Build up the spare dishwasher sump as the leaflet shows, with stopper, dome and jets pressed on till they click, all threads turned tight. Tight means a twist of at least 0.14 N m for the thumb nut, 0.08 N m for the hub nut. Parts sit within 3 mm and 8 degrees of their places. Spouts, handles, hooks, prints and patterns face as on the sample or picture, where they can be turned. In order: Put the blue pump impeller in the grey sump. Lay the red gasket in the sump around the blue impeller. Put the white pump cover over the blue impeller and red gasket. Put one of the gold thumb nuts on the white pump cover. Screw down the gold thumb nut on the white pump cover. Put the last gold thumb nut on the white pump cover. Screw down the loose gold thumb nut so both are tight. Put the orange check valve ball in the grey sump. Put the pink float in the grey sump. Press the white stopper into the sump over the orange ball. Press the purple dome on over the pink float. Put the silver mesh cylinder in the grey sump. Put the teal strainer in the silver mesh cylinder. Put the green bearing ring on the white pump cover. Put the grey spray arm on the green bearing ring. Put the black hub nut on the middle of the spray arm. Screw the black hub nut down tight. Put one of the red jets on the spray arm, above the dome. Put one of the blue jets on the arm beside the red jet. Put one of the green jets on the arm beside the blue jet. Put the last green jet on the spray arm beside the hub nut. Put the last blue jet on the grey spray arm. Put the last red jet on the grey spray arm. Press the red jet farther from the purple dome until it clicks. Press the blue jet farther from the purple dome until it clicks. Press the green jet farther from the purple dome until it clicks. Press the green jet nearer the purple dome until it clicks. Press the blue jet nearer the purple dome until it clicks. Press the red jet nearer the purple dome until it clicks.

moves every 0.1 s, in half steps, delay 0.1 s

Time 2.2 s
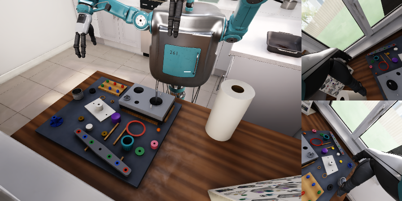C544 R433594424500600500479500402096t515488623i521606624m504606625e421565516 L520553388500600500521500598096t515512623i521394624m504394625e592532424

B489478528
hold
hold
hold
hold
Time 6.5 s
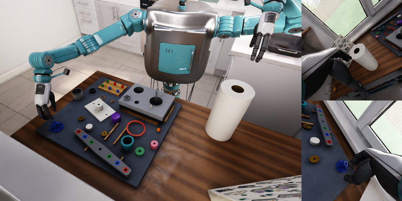C544 R396645374500600500497500400030t515524624i523569625m506569625e419610464 L602582403500600500531500595096t515512623i521394624m504394625e668569453

hold
R505492488
R508488477
R510498475 L500502500
R507510483498500500500
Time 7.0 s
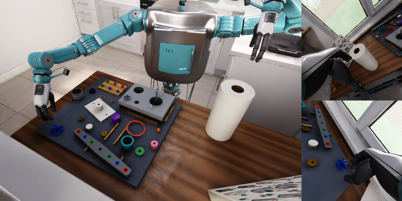C544 R398644371500600500497500400030t515524624i523569625m506569625e421609460 L602582403500600500531500595096t515512623i521394624m504394625e668569453

R505510492
hold
hold
hold
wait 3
R503496490
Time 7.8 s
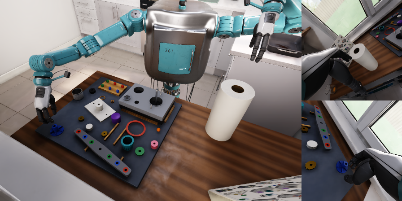C544 R398645370500600499497499400030t515524624i523569625m506569625e422610460 L602582404500600500531500595096t515512623i521394624m504394625e668570453

R508492477
R513490467502500500500
R515490465
R512500473
R507512485
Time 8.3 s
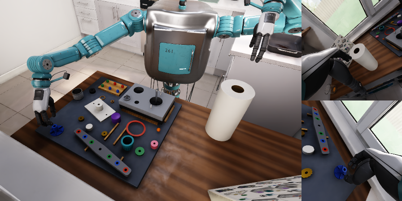C544 R400643364500600500497500400030t515524624i523569625m506569625e426607453 L602582404500600500531500595096t515512623i521394624m504394625e668570453

R502512494
hold
R500500500
hold
hold
hold
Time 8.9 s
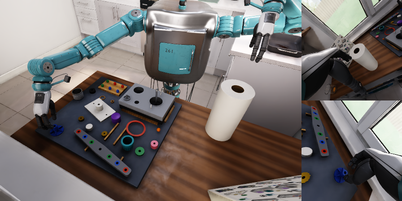C544 R401645362500600500497500400030t515524624i523569625m506569625e427606451 L602582404500600500531500595096t515512623i521394624m504394625e668570453

hold
R500514500
R500528500
R500534500
R500528500
R502516500
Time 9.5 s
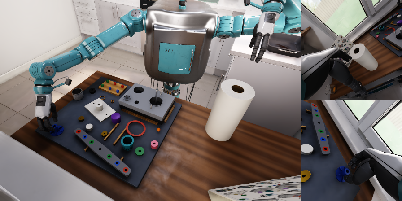C544 R401650362500600500497500400030t515524624i523569625m506569625e428609451 L602582404500600500531500595096t515512623i521394624m504394625e668570453

R502506500
hold
hold
Rt500504500i500495500m500495500
hold
Ri500495500m500495500
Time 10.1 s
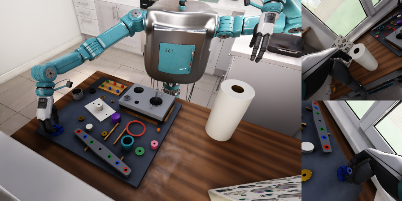C544 R401652362500600500497500400025t515526624i523567626m506567625e428609451 L602582404500600500531500595096t515512623i521394624m504394625e668570453

Rt500503500i500495500m500495500
Rt500503500i500495500m500495500
Rt500503500i500494500m500495500
Rt500503500i500494500m500495500
Rt500499501i500499500m500497500
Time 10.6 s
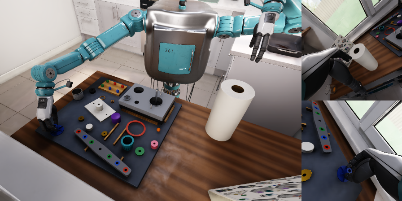C544 R401652362500600500497500400014t515530624i524559626m506559626e428609451 L602582404500600500531500595096t515512623i521394624m504394625e668570453

Rt501505499i500497499m500498499
Rt502513497i499495498m500497498
Rt502517494i499493497m500495496
Rm500494497
R504492502t501516495i498491497m500492497
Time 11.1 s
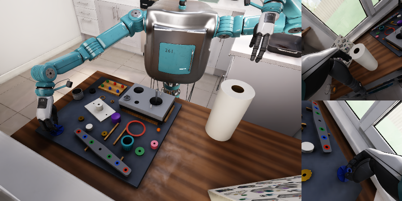C544 R401652362500600500497500400011t515532624i524558626m506558625e428609451 L602582404500600500531500595096t515512623i521394624m504394625e668570453

R510474503t501515496i498490497
R531462512500498500500
R562460523
R589466531500496498500e470520549
R599468534500496498500
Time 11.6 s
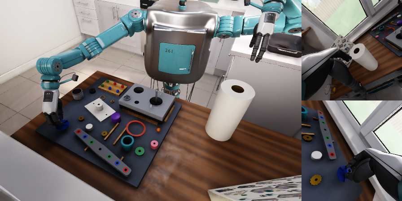C544 R411644365500600500499500400011t515532624i525557626m507558625e425611456 L602582404500600500531500595096t515512623i521394624m504394625e668570453

R601468536500496498500
R601466536500496498500
R601466536
R601466536502496500500
R603466534
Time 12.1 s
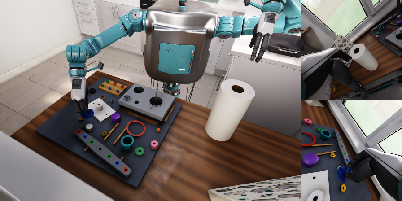C544 R440634375500600500502500400011t515532624i525557626m507558625e421614464 L602582404500600500531500595096t515512623i521394624m504394625e668570453

R603466534500496498500t503516495
R601466534500496498500
R599466534500496498500
R601466534502496498500
R601466536502496500500
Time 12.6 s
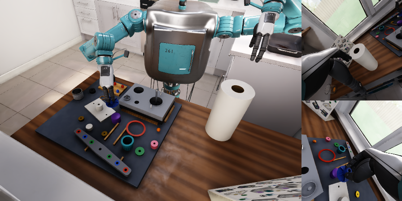C544 R464626383500600499505499400011t515532624i525557626m507558625e424615459 L602582404500600500531500595096t515512623i521394624m504394625e668570453

R601466536500496500500
R601466534500496500500e532474453
R601466534500496498500e528450454
R599464534500496498500e528434454
R597468534502496500500e532428453
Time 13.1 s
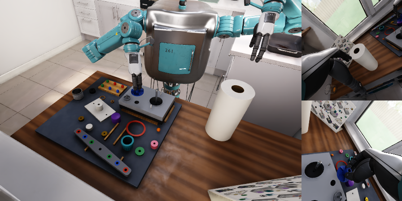C544 R491617392500600499508499400011t515532624i525557626m507558625e432609447 L602582404500600500531500595096t515512623i521394624m504394625e668569453

R595472532502496500500e535424457
R576490526e530444469
R543514517e515482487
R517524507
hold
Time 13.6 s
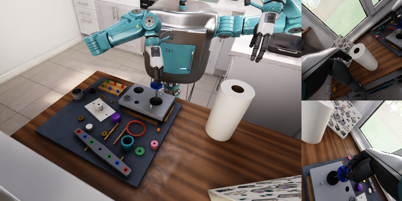C544 R510616398500600500510500401011t515532624i525557626m507558625e440595437 L602582404500600500531500595096t515512623i521394624m504394625e668569453

R502504500
hold
R500500500
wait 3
R500502498
R500506496498498500500
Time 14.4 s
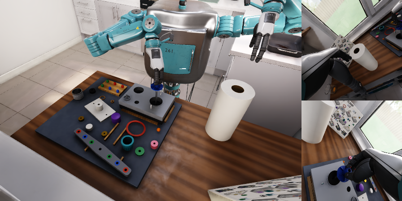C544 R510616398500600500510500401011t515532624i525557626m507558625e440595437 L602582404500600500531500595096t515512623i521394624m504394625e668569453

R500508496
R500510498498500500500
R500512498
R500512500
R500508500t504516495m499493497
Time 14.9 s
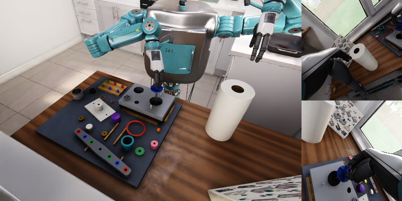C544 R510619397500600498511498401011t515532624i525557626m507558625e440597438 L602582404500600500531500595096t515512623i521394624m504394625e668569453

hold
hold
hold
R498514500
R498528500
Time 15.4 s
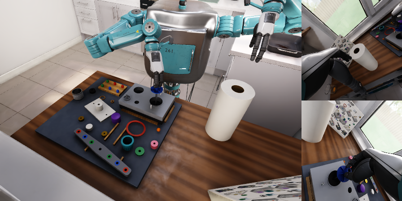C544 R510620397500600498511498401010t517532624i525557626m506557625e439598438 L602582404500600500531500595096t515512623i521394624m504394625e668569453

R500540500
R500544502t501516495
R500544500
R500542500
R500544500
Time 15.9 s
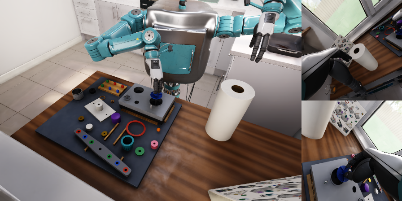C544 R510630398500600499511498401010t516532624i525558626m506557625e438605440 L602582404500600500531500595096t515512623i521394624m504394625e668569453

R500544500
R500544500
R500540500
R500534500
R500526500
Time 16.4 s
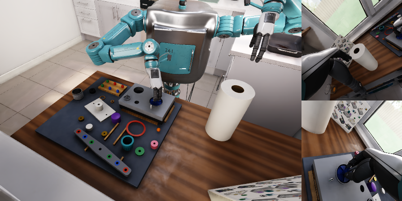C544 R510642398500600499511499401010t516532624i525558626m506557625e437611443 L602582404500600500531500595096t515512623i521394624m504394625e668569453

R500514500
hold
hold
hold
Rt500508498i499495499m500497499
Rt499500500i500499500m500499500
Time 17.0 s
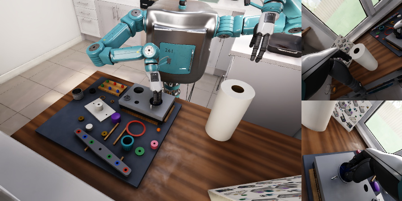C544 R510644398500600498511498401011t516532624i525558626m506557625e437612443 L602582404500600500531500595096t515512623i521394624m504394625e668569453

Rt500499500i500501500m500501500
Rt500499500i500502500m500502500
Rt500499500i500502500
Rt500498500i500503500m500503500
Rt500494499i499509499m500509499
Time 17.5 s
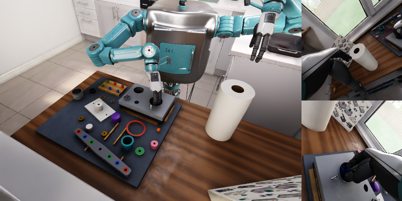C544 R510644398500600498511498401016t516529625i525561626m506560626e437612443 L602582404500600500531500595096t515512623i521394624m504394625e668569453

Rt500495500i499507499m500508500
Rt499498500m500505500
Rt499501500
hold
Rt500501500
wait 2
Lm500501500
Li498500500m500515500
Li496500500m500547485
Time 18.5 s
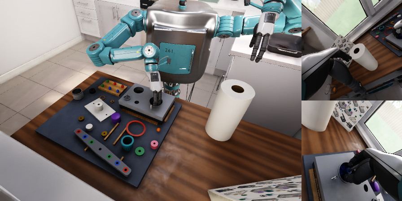C544 R510644398500600498511498401026t515526624i524568625m506567625e437612443 L602582404500600500531500595096t515512623i521394624m504394625e668569453

Li495500500m501554465
Lm502540454
Li498500500m502517465
hold
hold
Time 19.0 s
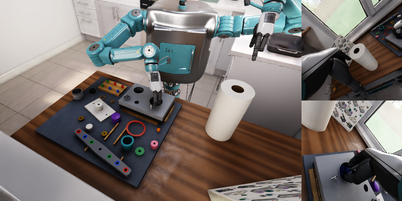C544 R510644398500600498511498401026t515526624i524568625m506567625e437612443 L602582404500600500531500595072t515512623i516396624m506455580e668569453

hold
R500480500 L482506497500504500500t500495501i500505501
R500456500e501472488 L461514493500510500500t500489501i500511501
R500428500e505456482 L435522489500514500500t500487501i500512501e478476472
R496412500e505448482 L417528487500518500500t500489499i500513495
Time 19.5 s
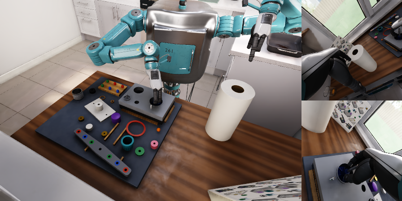C544 R510638398500600498511498401026t515526624i524568625m506567625e438607441 L597584403500600500535500594059t515504624i516403625m506457575e666567450

R482410501500494500500 L407532486498520500500t500489493i500513487
R462422503500488500500 L402536484500520500500t500488485i500513483
R430450506500480502500 L398536484500520502500t501490484i501510488
R404478508500474502500 L398536484498522502500t501491489i501510495
R390494509502470500500 L399534486498522502500t501489495i501509499e437484443
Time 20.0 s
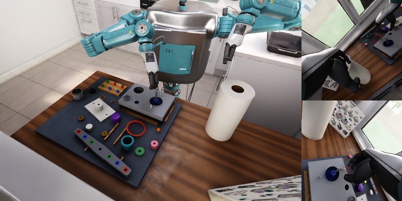C544 R499620399500600498521498402026t515526624i524568625m506567625e427598449 L572593399500600500551500586030t516485609i516424608m506457575e652561435

R390494509502470500500 L400534484498522500500t500490498i501510500e431484445
R390494509500470500500 L400534484500520500500t501489499i501505500e427490446
R392494509500468500500 L402536484500520502500i501504500e426500448
R392494509502468502500 L402536482498522502500t500499500i500501499e424506452
R392494509502470502500 L404540480498522502500t500502499i501508497m500500498e424512456
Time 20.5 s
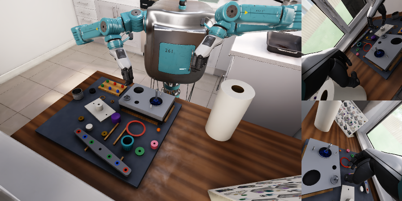C544 R470618401500600499548499412026t515526624i524568625m506567625e412597474 L545603395500600500567500574010t517471606i518435608m506457575e632559421

R392494509500470502500 L406544476498524502500t500503500i500501500m500500499
R392494509500468502500 L411550471498526502500t500498500
R396494508502468502500 L417556467498526502500t501491498i501506498m500500499
R406496506500472502500 L424560460498526502500t500499500i500499500m500500501
R432508504500480502500 L430566454498528502500t500500501
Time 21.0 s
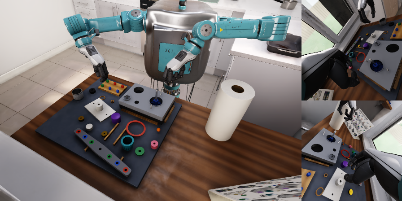C544 R442616404500600500570500428026t515526624i524568625m506567625e409595484 L521615388499600499582501557005t518468605i519441606m506457573e613568411

R462518503500488502500 L438570451498530504500
R484516501 L443572446498530504500e443564485
L447574444498530504500e435566489
L447576446498530502500
L452580448498528502500
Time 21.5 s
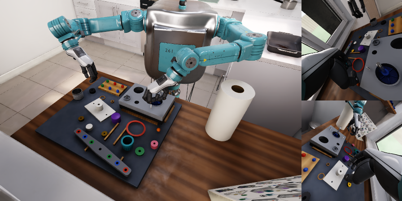C544 R435619405499600500575500434026t515526624i524568625m506567625e408595485 L505634376496600499594504533008t517470607i518437607m506457574e595586407

L463582459498522502500
L473584470498516502500
L487568483
L495548492
L500524496
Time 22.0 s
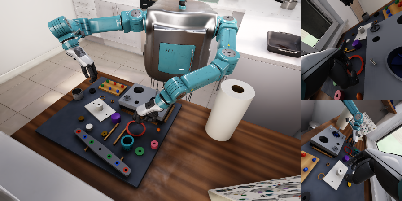C544 R435619405499600500575500434026t515526624i524568625m506567625e408595485 L497654368495600500598505518008t517470607i518437607m506457574e581600411

hold
hold
L500500500500502500500
hold
hold
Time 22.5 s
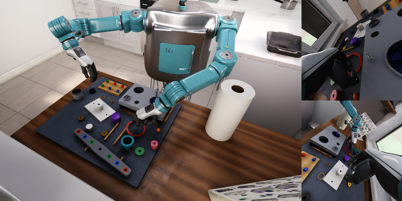C544 R435619405499600500575500434026t515526624i524568625m506567625e408595485 L497656367495600499598505518008t517470607i518437607m506457574e581601411

hold
L500512500
L500524498500498500500
L500528498
L500526498
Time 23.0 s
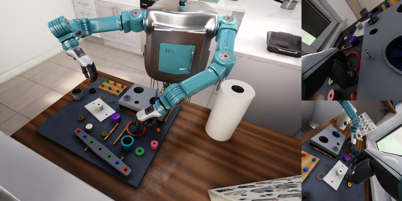C544 R435619405499600500575500434026t515526624i524568625m506567625e408595485 L497660367495600499598505519008t517470607i518437607m506457574e580603412

L500516500
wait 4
L500504500
hold
L500506500
Lt501500500
hold
L498506500
Lt500501501
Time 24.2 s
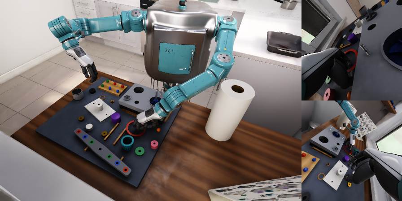C544 R435619405499600500575500434026t515526624i524568625m506567625e408595485 L497662367495600499598505519008t518469606i518437607m506457574e579605412

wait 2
Lt500496501i500504501
hold
Li500505500
Lt500496500i501505500
Li501505500
